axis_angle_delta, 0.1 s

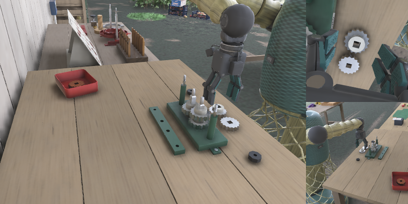R 482 264 67, 0 0 -100, -96 -28 0, 76. Base. Camera 742 909 418, -6 -86 -50, -100 4 4

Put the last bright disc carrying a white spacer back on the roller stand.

position: 0.1 0.1 -2.1; rotation: -0.03 0.05 1.00 0.3
base: 0.0 0.0 0.0
